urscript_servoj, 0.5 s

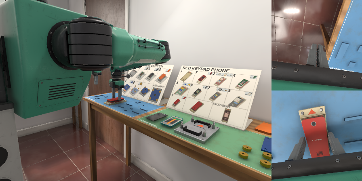R joints 91 2 -104 81 -87 76 89, 565 110 37, 0 0 -100, -18 -98 0, 54. L joints 81 55 -81 79 85 -91 15, 663 438 89, 0 -1 -100, -14 -99 1, 3. Torso joints 573. Base. Camera -192 -579 305, 80 56 -21, 58 -82 3
servoj([1.5877, 0.0266, -1.8189, 1.4116, -1.5195, 1.3225, 1.5546]) # right
rq_move(129) # right
servoj([1.4129, 0.9631, -1.4113, 1.3828, 1.4809, -1.5804, 0.2685]) # left
rq_move(248) # left
set_torso([0.573])
set_base([0.000, 0.000, 0.0000])

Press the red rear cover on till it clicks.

servoj([1.5988, 0.0314, -1.8130, 1.4384, -1.5160, 1.3293, 1.5748]) # right
rq_move(240) # left
set_base([0.000, 0.000, 0.0002])
